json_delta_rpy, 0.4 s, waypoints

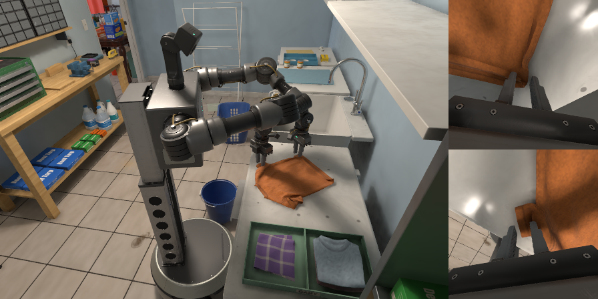R 402 37 879, 0 0 -100, 57 -82 0, 25. L 605 92 880, 0 0 -100, -42 91 0, 26. Base. Camera 206 -995 1713, 1 81 -58, 100 -5 -4

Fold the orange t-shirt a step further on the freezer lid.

{"right": {"position": {"x": -0.5, "y": -0.3, "z": -8.9}}, "left": {"position": {"x": -0.4, "y": 0.0, "z": -11.3}, "rotation": {"roll": -0.1, "pitch": -0.1, "yaw": -0.1}}}
